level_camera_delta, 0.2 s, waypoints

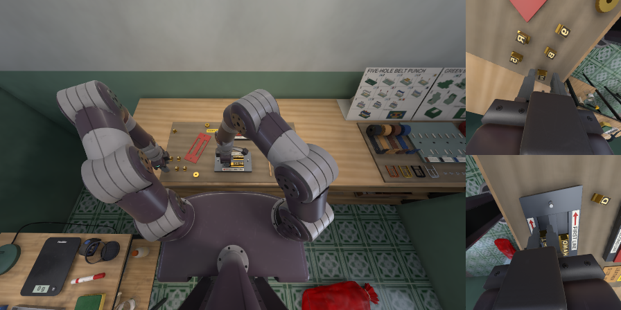R -31 728 345, 0 100 -3, 0 3 100, 15. L -342 732 322, 0 100 0, 29 0 -96, 34. Base. Head 0 62. Camera 794, 0 88 47, 100 0 0

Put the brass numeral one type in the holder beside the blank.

R502513500498500501494 L500513500 B500500500 E500499
